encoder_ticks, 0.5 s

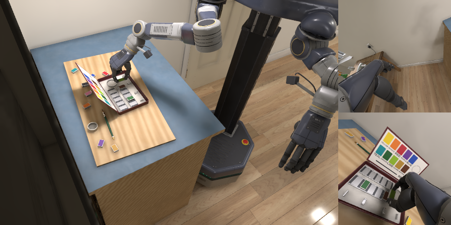R joints -18 100 108 113 -53 -57 -81, 432 -422 71, 0 0 -100, 87 -50 0, 13, tips 15 27 124, 16 66 126, 6 45 63, -10 41 57, -22 41 51. L joints 51 80 -50 95 60 -98 28, 538 281 247, 0 0 -100, -100 0 0, 96, tips 15 12 123, 21 -106 124, 4 -106 125, -13 -107 122, -28 -104 102. Torso joints 525. Base. Camera 1093 145 877, -58 -28 -76, -51 86 8
1838,3189,3278,3329,1441,1401,1130,13,15,27,124,16,66,126,6,45,63,-10,41,57,-22,41,51,2633,2958,1476,3132,2729,930,2364,96,15,12,123,21,-106,124,4,-106,125,-13,-107,122,-28,-104,102,525,0,0,2048

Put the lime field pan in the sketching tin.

1737,3173,3318,3324,1473,1464,1166,0,17,47,118,18,47,119,6,45,63,-10,43,56,-21,41,52,2634,2957,1475,3132,2728,931,2364,96,15,12,123,21,-106,124,4,-106,125,-13,-107,122,-28,-104,102,525,0,0,2048
